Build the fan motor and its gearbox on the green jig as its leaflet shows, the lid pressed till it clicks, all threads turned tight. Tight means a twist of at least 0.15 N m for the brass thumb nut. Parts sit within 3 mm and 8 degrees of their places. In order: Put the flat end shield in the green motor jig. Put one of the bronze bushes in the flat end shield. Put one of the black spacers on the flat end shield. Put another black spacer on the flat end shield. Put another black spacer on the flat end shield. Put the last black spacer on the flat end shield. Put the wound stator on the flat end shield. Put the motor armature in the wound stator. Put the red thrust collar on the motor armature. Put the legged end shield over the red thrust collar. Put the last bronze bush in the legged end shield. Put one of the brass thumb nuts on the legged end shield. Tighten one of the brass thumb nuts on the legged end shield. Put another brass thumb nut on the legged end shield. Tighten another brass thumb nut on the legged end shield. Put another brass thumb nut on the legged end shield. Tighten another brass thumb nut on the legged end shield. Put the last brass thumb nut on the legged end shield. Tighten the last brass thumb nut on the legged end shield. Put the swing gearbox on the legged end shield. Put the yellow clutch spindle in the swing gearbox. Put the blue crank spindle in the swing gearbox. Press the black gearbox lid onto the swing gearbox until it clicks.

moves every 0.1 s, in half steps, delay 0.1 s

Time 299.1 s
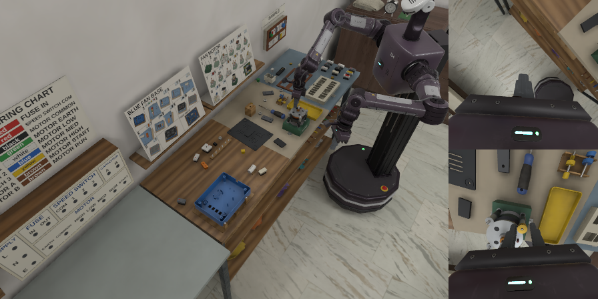C549 R582829614500600499538501592029e631722663 L608805506481598491496508600000e690730487

hold
R504498502500500500471
hold
hold
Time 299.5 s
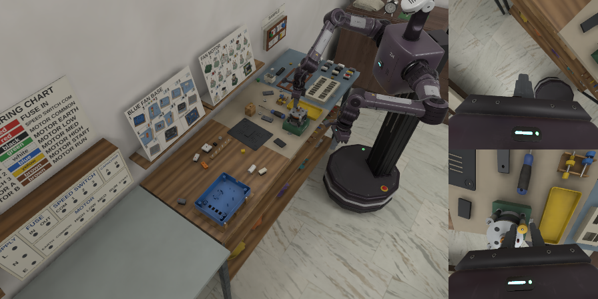C549 R582829613500600500538500592029e631722662 L608805506481598491496508600000e690730487

hold
hold
hold
R503500505500522500500
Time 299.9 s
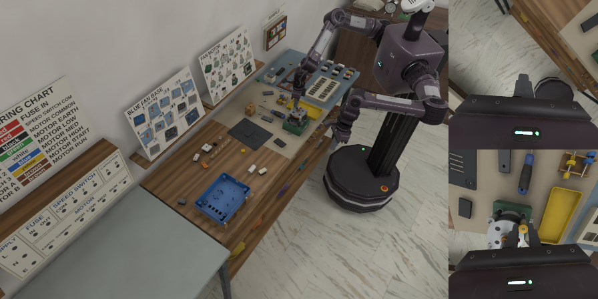C549 R582828613500600499538501592019e631721662 L608805506481598491496508600000e690730487

R503500505500564500500
R503500505500596500500
R503500505500606500500
R502500506499610498500
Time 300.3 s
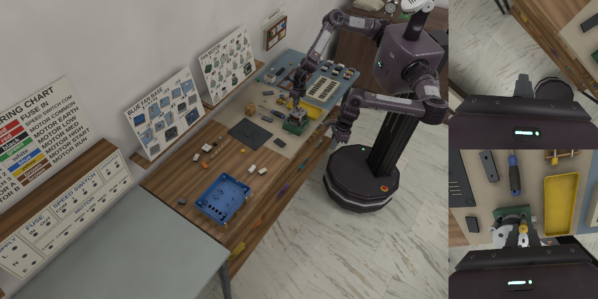C549 R582828613499600500572501569019e630724664 L608805506481598491496508600000e690730487

R502500506499608498500
R502500506500608500500
R502500506500608500500
R505500507500610500500
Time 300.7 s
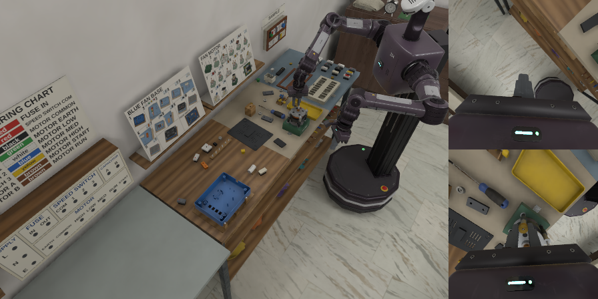C549 R582828613499600500600501495019e628731668 L608805506481598491496508600000e690730487

R505500507500608500500
R505500507499608498500e497520495
R505500507499608498500e499508491
R505500507499608498500e499508491
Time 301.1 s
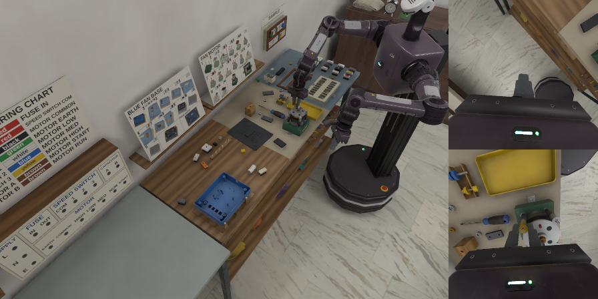C549 R582828613499600500556500417019e627736670 L608805506481598491496508600000e690730487

R505502507500608497500e499506488
R505502507500608497500e499506488
R505502507500608500500e499504488
R505502507500608500500e499504488
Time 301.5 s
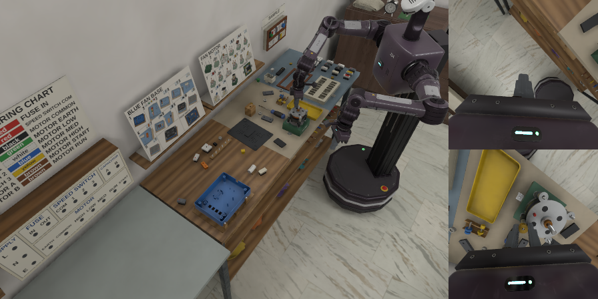C549 R582828613500600500477500403019e627736670 L608805506481598491496508600000e690730487

R505502507500608497500e500502490
R505502507500608497500e500500490
R505502507502608499500e500504493
R505502507502608499500e499506488
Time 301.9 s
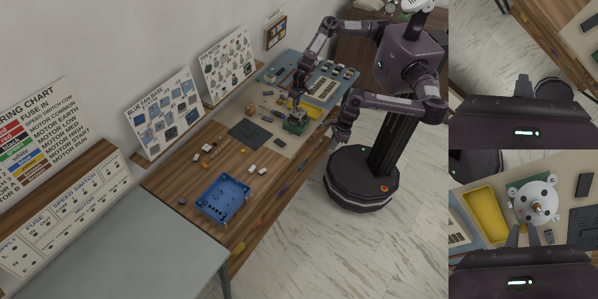C549 R582829613500600499413500450019e627736670 L608805506481598491496508600000e690730487

R505502507502608499500e500502490
R505502507499608498500e499506491
R505502507499608498500e499506491
R503502505500608497500e500506493
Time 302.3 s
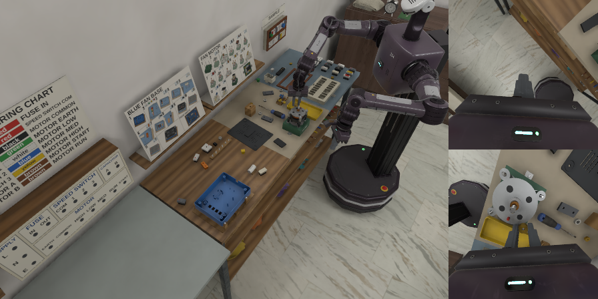C549 R582829613499600499404500530019e627736670 L608805506481598491496508600000e690730487

R503502505500608497500e500506493
R503502505500608497500e500506493
R503502505499606498500e499506496
R503502505500608500500
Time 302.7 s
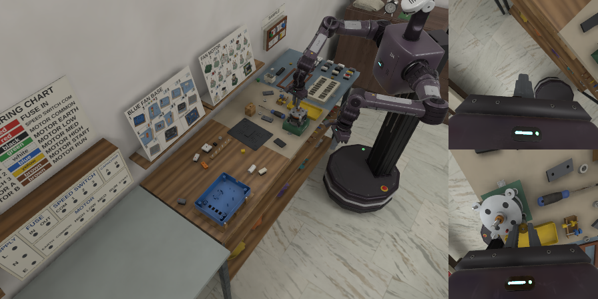C549 R582829613500600499456500590019e627737670 L608805506481598491496508600000e690730487

R503502505499608498500
R503502505499588498500
R502502506500544500500
R502502506500512500500
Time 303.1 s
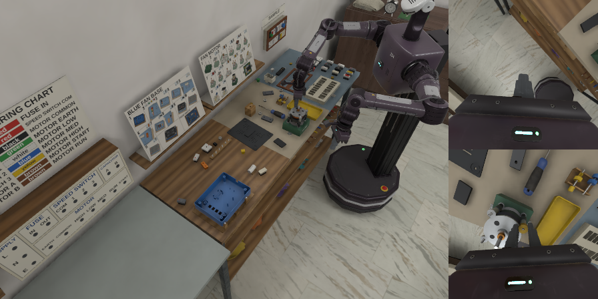C549 R582829613499600499524501597019e626741671 L608805506481598491496508600000e690730487

hold
hold
R502498503500500500500
hold
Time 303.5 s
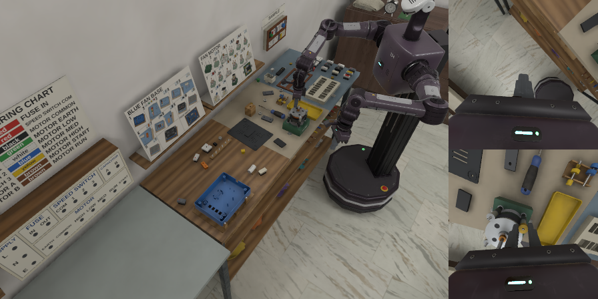C549 R582829613500600499526501597019e626741671 L608805506481598491496508600000e690730487

hold
hold
R502498503500500500500
hold
hold
hold
R502498503500500500510
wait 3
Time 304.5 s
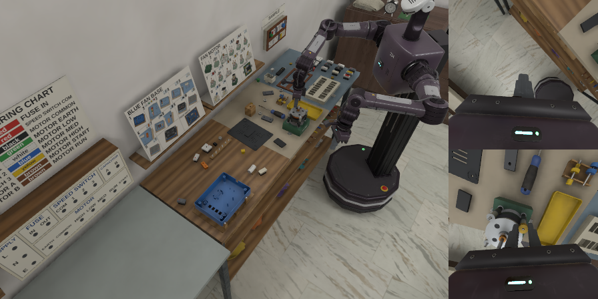C549 R582829613500600499527501596019e626741671 L608805506481598491496508600000e690730487

hold
hold
R504500502500490500500
R504500502500452500500
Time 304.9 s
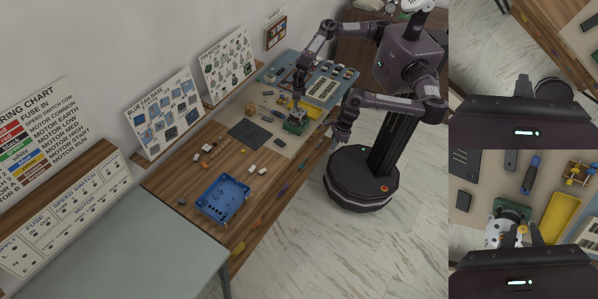C549 R582829613500600499527501596029e626741671 L608805506481598491496508600000e690730487

R502500503500412500500e502476486
R503500505501396502500e504462482
R503498505501392502500
R502498503500392500500
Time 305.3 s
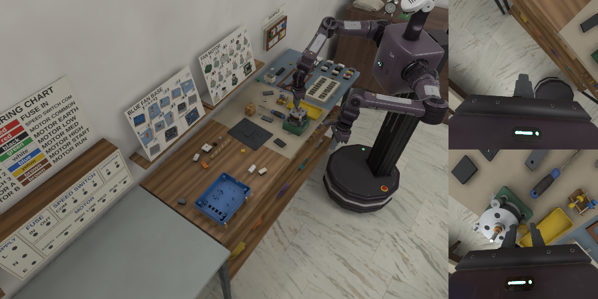C549 R583829613500600500462500593029e627734669 L608805506481598491496508600000e690730487

R501498502500394500500
R502500503500392500500
R502500503500392500500
R502498503498392501500
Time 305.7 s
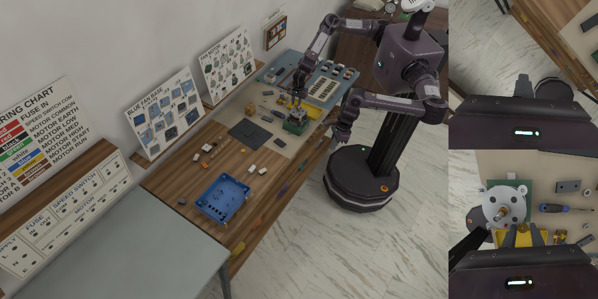C549 R582829614501600500406501535029e628730667 L608805506481598491496508600000e690730487

R504498502498392501500
R502498503501394502500e504492488
R502498503501394502500e500504490
R501498502500392500500e499506496
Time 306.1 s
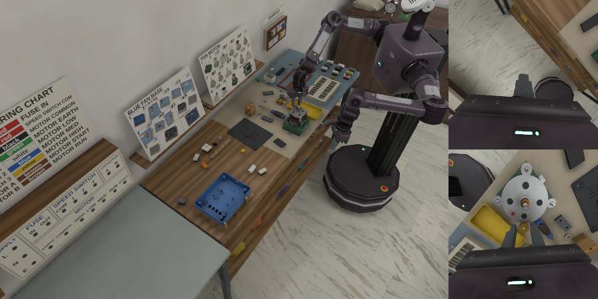C549 R583829614500600500406500466029e629727665 L608805506481598491496508600000e690730487

R501498502500392500500e500502493
R502500503500392500500e501500494
R504498502498392501500e499504496
R504498502498392501500e498506494
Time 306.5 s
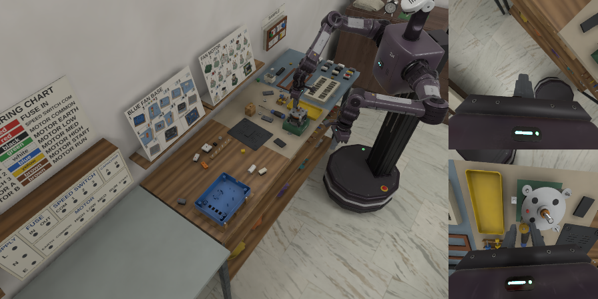C549 R582829614500600500461500408029e629727665 L608805506481598491496508600000e690730487

R502498503501392502500e500504493
R502500503501392502500e500502493
R501498502500392500500e499504496
R501498502500394500500e499506496
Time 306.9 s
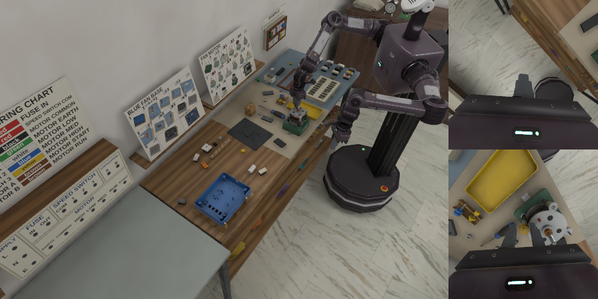C549 R583829614500600500550501413029e629727665 L608805506481598491496508600000e690730487

R502500503500394500500e499506496
R502498503498392501500e499502496
R502498503498392501500e499502496
R502498503500392500500e499506491
